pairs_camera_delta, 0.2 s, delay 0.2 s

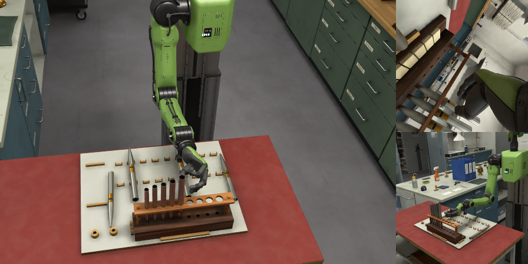R -34 172 1403, -38 62 -69, 92 28 -27, 21, tips 15 28 124, 24 65 125, 6 65 125, -10 40 66. Base. Camera 2167, 6 -73 -68

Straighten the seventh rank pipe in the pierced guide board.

position x=+3 y=-7 z=+4 grip=+1 thumb thumb_x=+0 thumb_y=+0 thumb_z=+0 index index_x=+0 index_y=+0 index_z=+0 ring ring_x=+0 ring_y=+0 ring_z=+0 | base forward=+0 left=+0 turn_left=+0.0
